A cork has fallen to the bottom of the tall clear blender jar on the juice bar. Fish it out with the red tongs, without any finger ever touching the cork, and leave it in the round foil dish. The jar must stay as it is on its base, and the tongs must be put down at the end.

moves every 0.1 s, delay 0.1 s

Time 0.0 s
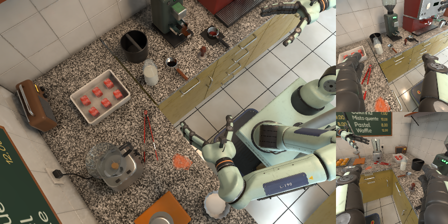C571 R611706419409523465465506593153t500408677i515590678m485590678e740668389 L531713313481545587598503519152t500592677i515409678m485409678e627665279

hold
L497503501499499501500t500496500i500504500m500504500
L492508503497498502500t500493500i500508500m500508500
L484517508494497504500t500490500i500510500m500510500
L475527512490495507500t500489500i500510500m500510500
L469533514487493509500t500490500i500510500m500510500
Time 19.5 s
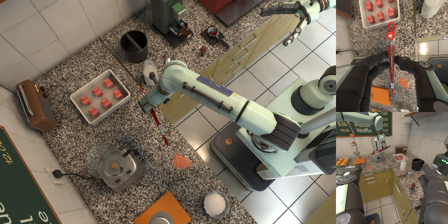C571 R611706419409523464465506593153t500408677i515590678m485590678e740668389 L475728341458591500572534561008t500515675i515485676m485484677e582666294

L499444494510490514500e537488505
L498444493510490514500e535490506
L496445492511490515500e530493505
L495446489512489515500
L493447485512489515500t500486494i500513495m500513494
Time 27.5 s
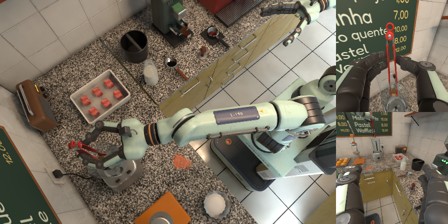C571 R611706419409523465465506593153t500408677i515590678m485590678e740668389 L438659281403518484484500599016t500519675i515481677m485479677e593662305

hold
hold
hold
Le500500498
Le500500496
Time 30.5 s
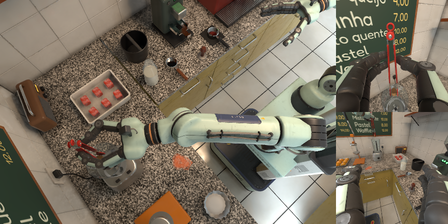C571 R611706419409523465465506593153t500408677i515590678m485590678e740668389 L438659281403518484483500599016t500520676i515482677m485480677e593663291

Le500501494
hold
Le500502495
hold
Le499502494
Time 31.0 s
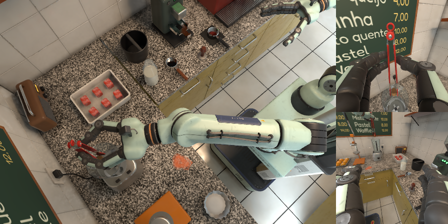C571 R611706419409523465465506593153t500408677i515590678m485590678e740668389 L438659281403518484484500599016t500520676i515482677m485480677e593664288

hold
Le500501494
hold
Le499501495
hold
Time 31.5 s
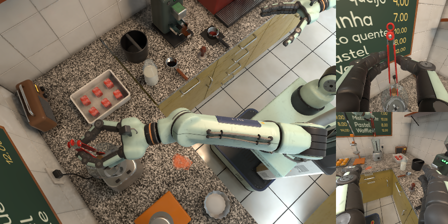C571 R611706419409523465465506593153t500408677i515590678m485590678e740668389 L438659281403518484483500599016t500520676i515482677m485480677e593665286

Le499502494
hold
Le499502494
hold
Le499502494
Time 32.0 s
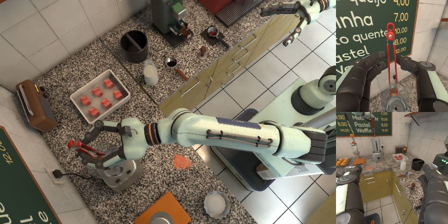C571 R611706419409523465465506593153t500408677i515590678m485590678e740668389 L438658281403518484484500599016t500520676i515482677m485480677e592666283

L500500499
Le499502494
L505499499501498499500
L511498499502496497500
L523498496504493493500
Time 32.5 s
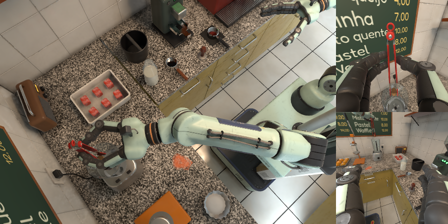C571 R611706419409523465465506593153t500408677i515590678m485590678e740668389 L440658280404520481481499598016t500520676i515482677m485480677e593666281

L534498495506491490500
L541498495507488489500
L545499495507486489500
L547500495506485489500
L549501494505485489500
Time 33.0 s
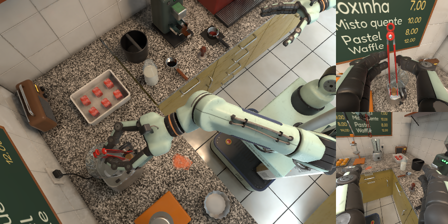C571 R611706419409523465465506593153t500408677i515590678m485590678e740668389 L462659277415539465460493591016t500520676i515482677m485480677e601665279

L550503493505484489500
L550506492505483490500
L549510489504482491500
L548513486503481492500
L546516483503481493500e513499503
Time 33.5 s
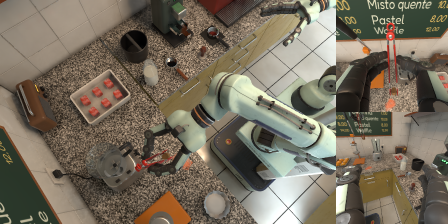C571 R611706419409523465465506593153t500408677i515590678m485590678e740668389 L489663271435554446434495575016t500520676i515482677m485480677e609664281

L545520481502481494500
L543523479502481494500
L542525477501481495500
L539528476500481496500
L537530475500481496500
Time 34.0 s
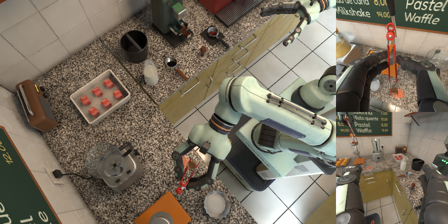C571 R611706419409523465465506593153t500408677i515590678m485590678e740668389 L512675259460560430413499549016t500520676i515482677m485480677e619664282

L535532474499481497500
L534534474498482497500
L532535473497482498500
L530536473497482499500
L529538474496483499500
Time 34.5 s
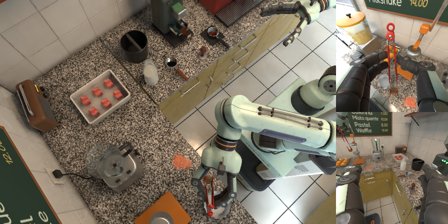C571 R611706419409523465465506593153t500408677i515590678m485590678e740668389 L530693244487557419402503518016t500520676i515482677m485480677e626664284

L528540476495483500500
L528541479493483500500e496499500
L528542481492484500500
L523537486493487500500
L518531491493490500500
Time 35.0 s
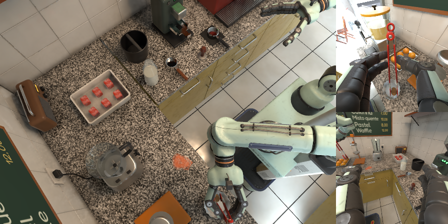C571 R611706419409523465465506593153t500408677i515590678m485590678e740668389 L545714233510546412401503490016t500520676i515482677m485480677e624663284

L514528495494491501500
L511525496495493500500i500516493m500513495e484503486
L507519498496496500500e486507474
L502514501497498500500e488508473
L501512503498499500500e487508478
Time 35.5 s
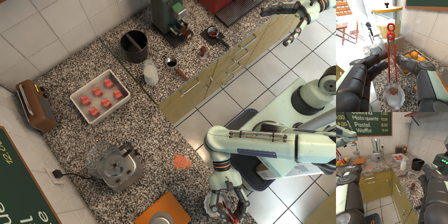C571 R611706419409523464465506593153t500408677i515590678m485590678e740668389 L550726231519538409402500479016t500520676i515482677m485480677e617665277

L500512503498499499500e487507481
L501512502498499499500e487507483
L501512502498499499500e487507484
L501512502497499500500e486507485
L501512503497499500500e485507487
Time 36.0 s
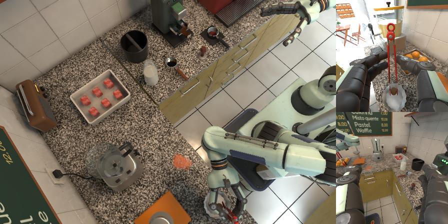C571 R611706419409523465465506593153t500408677i515590678m485590678e740668389 L550732233521533408403500478016t500520676i515482677m485480677e610669268

L500514504497499499500e482508487
L499516505497500499500e479509487
L498512504e485506491
hold
hold
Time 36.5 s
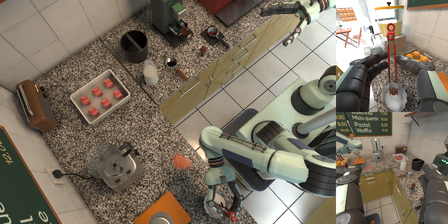C571 R611706419409523465465506593153t500408677i515590678m485590678e740668389 L550738234521529407403500478016t500520676i515483677m485480677e602672263

L501499500
hold
hold
L501506499
L501514499
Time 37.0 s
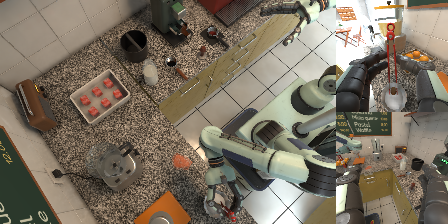C571 R611706419409523465465506593153t500408677i515590678m485590678e740668389 L550739234522530407403500477016t500520676i515483677m485480677e602672262

L500520498501500500500
L500522497
L501520498
L501517499501500500500
L500509499
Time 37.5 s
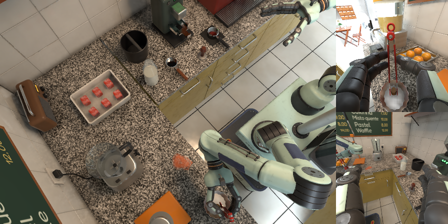C571 R611706419409523465465506593153t500408677i515590678m485590678e740668389 L551749233522530407403500477016t500520676i515483677m485480677e595679253

L500503500t500488495i500512495m500510496
L500500500t500496499i500504499m500503499
Lt500501500i500499500m500499500
Li500499500
L500498500t500499500i500501500m500501500
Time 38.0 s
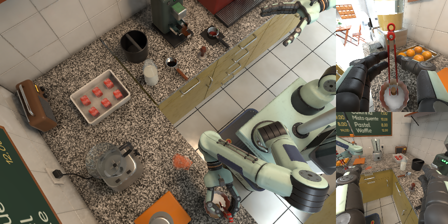C571 R611706419409523465465506593153t500408677i515590678m485590678e740668389 L551750233522531407403500477023t500524677i515480677m485477678e595680252

L500492500t500496499
L500485500t500496499i500501500m500502500
L500474500t500493497i500503499m500504498
L500466501t500489496i500506498m500507498
L501470501t500483493i500511496m500513495
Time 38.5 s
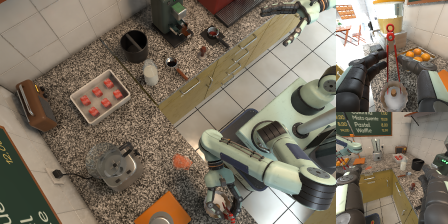C571 R611706419409523465465506593153t500408677i515590678m485590678e740668389 L550740233521532408403500478023t500523676i515479678m485476678e602676256

L501479500t500479491i500516494m500517494e513490514
L500490499t500482493
Li500514495m500513496
hold
Lt500487495i500513496
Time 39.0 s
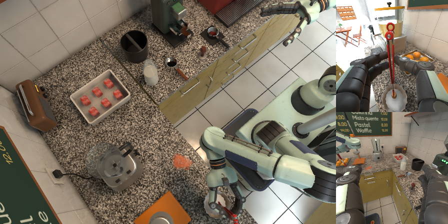C571 R611706419409523465465506593153t500408677i515590678m485590678e740668389 L551735233522531407403500477008t500515674i515485676m485484676e606674259

L500500501
L497501504501502499500t500486494i500513495m500511496
L494502508503504496500e498499503
L489505516507507493500e496498504
L483508523510511490500
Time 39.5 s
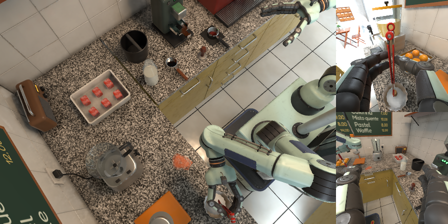C571 R611706419409523465465506593153t500408677i515590678m485590678e740668389 L548736236518534408402507483008t500515674i515485676m485484676e604673260

L478510529511516487500
L475512533512519485500
L474513536512521485500t500485494i500514494m500512496
L474513536511522485500
L474513535509523485500
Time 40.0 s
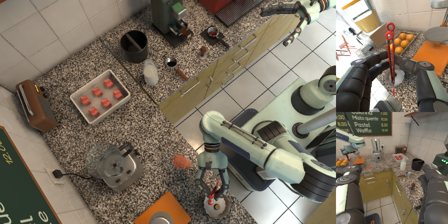C571 R611706419409523465465506593153t500408677i515590678m485590678e740668389 L535743254499550413408533520008t500515674i515485676m485485676e597675260

L474513535508524485500e483505498
L474514535507523485500e482505500
L474514535506523484500
L473514534505523483500
L473514534505523483500
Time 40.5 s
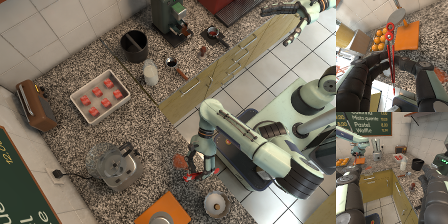C571 R611706419409523465465506593153t500408677i515590678m485590678e740668389 L521751273481561423437552557008t500516675i515485676m485485677e587675264

L474514534505523483500
L475514533504523482500e485497516
L475514532504522482500
L474514532504522482500
L475513531504522481500
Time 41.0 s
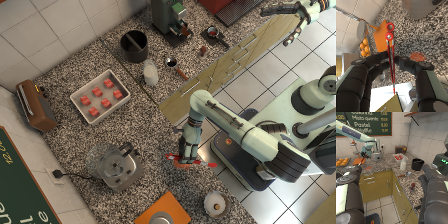C571 R611706419409523465465506594153t500408677i515590678m485590678e740668389 L507759291475573436483562577008t500516675i515485676m485485677e580672276

L476513530504522481500
L476512529504521483500
L477512527505520484500
L478512526505520483500
L477512527505521483500
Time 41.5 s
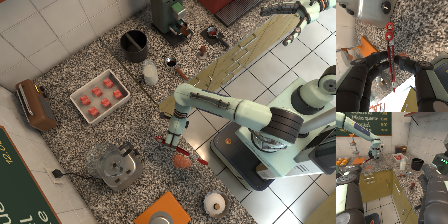C571 R611706419409523465465506594153t500408677i515590678m485590678e740668389 L495766306480584449532555577008t500516675i515485676m485485677e578666304

L475513528506522483500
L475513528507523483500
L476513527507523484500
L476513527508524485500
L476514528508524485500
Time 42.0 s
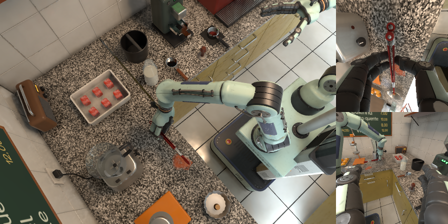C571 R611706419409523465465506594153t500408677i515590678m485590678e740668389 L483774322489593465574531559008t500516675i515485676m485485677e567671322

L476516527508524486500t500486494i500514494m500512495
L476518527509524487500
L478520525509523489500
L481522521508519491500
L485523517507515493500
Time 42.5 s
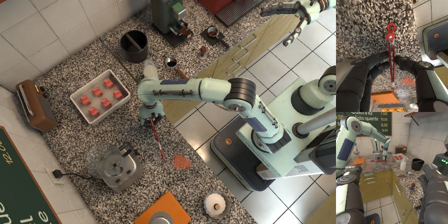C571 R611706419409523465465506594153t500408677i515590678m485590678e740668389 L472784337500598481596505526008t500516675i515486676m485485677e552683330

L490523510504510496500
L495523504502505499500
L499519501
L500515499
L500509499
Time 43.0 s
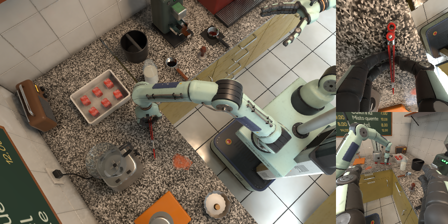C571 R611706419409523465465506593153t500408677i515590678m485590678e740668389 L469795340502599485598500517008t500516675i515485676m485485677e546689332

hold
L500500500
hold
Lt500487495i500513495m500511496
Lt500494498i500506498m500505498
Lt500500499i500499500m500500501
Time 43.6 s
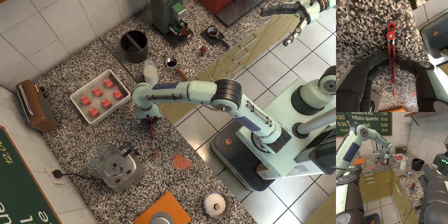C571 R611706419409523465465506593153t500408677i515590678m485590678e740668389 L469796340502599484598501517009t500516675i515485676m485485676e546689332

Lt500500499m500499500
Lt500500499m500499500
Lt500498499i500501499m500501499
Lt500498499i500501499m500501499
Lt500501499i500497499m500497499
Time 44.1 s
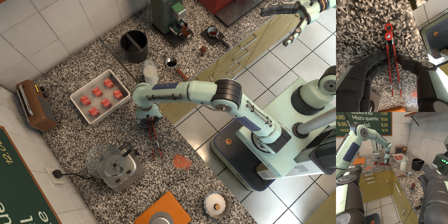C571 R611706419409523465465506593153t500408677i515590678m485590678e740668389 L469796340502599485598501518020t500523676i515480677m485480678e546689332

Lt500506499i500492499m500492499
Lt500511499i500487500m500487499
Lt500511499i500486500m500488499
Lt500507500i500493501m500493500
Lt500503501i500497501m500497501
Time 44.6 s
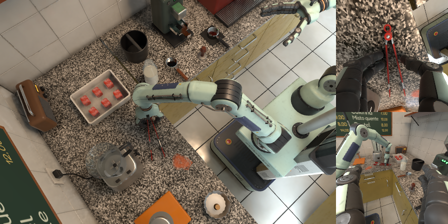C571 R611706419409523465465506593153t500408677i515590678m485590678e740668389 L469796340502599485598501517048t500536675i515465677m485465677e546689332

L500494500t500504501i500497501m500497501
L500486500t500507501i500494501m500494501
L503473499502501503500t500510500i500490500m500491500
L508463498503501508500t500511500i500489500m500489500
L512461496505501513500t500510500i500489500m500489500
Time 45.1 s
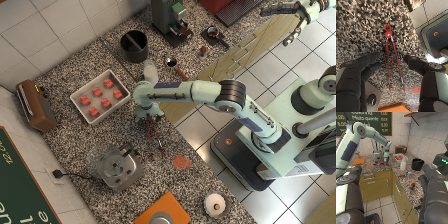C571 R611706419409523464465506593153t500408677i515590678m485590678e740668389 L470786339496599487598506516065t500545676i515457678m485457678e552682327

L514466497506501516500
L514473497506501517500t500504500
L515476496506501517500
L515478496507501517500
L515479497507501517500
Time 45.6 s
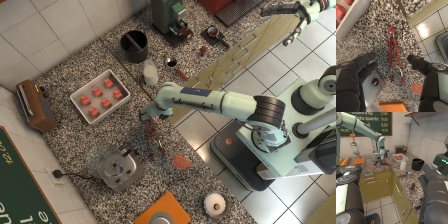C571 R611706419409523464465506593153t500408677i515590678m485590678e740668389 L477771338466594499593534517079t500552676i515450678m485450678e573668303

L514481497506501517500
L513482498506501517500
L513481497506501517500e527503456
L513480497506501517500e530503464
L512483497506501515500e527502473
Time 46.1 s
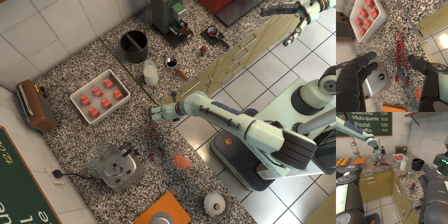C571 R611706419409523464465506593153t500408677i515590678m485590678e740668389 L483760336439578510578559520080t500552676i515450678m485450678e588669277

L509488499504501511500
L504493500502500506500
L501498500501500502500
L500500500
hold
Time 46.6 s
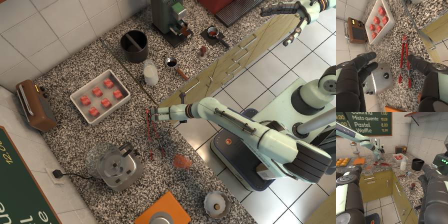C571 R611706419409523465465506593153t500408677i515590678m485590678e740668389 L486756336431571514572566523080t500552676i515450678m485450678e593669272

hold
hold
hold
hold
hold
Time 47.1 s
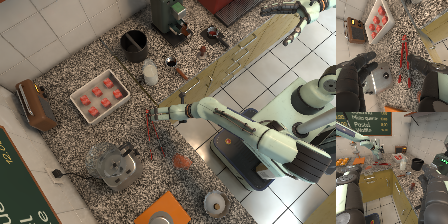C571 R611706419409523465465506593153t500408677i515590678m485590678e740668389 L486756336431571514572566523080t500552676i515450678m485450678e593669272

hold
hold
hold
hold
hold
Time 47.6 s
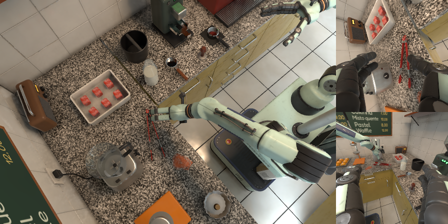C571 R611706419409523465465506593153t500408677i515590678m485590678e740668389 L486756336431571514572566523080t500552676i515450678m485450678e593669272

done
